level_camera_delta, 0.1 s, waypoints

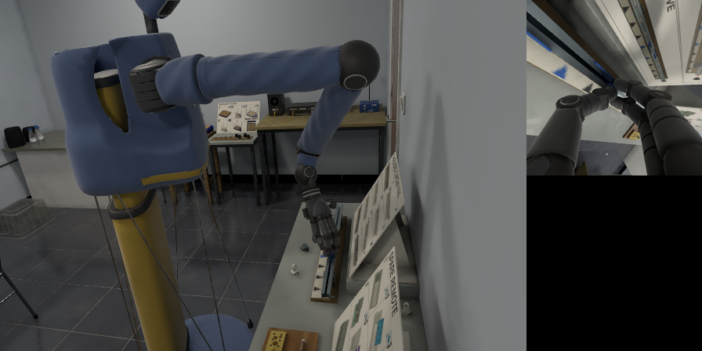R 144 717 1093, 18 85 -50, 41 -53 -74, 0, tips 0 -6 174, 15 8 178, -15 2 175. Base. Camera 798, -4 37 93, 99 10 0

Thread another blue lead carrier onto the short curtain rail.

R515500552501499499500t500520488i500479489m500486492 B500500500
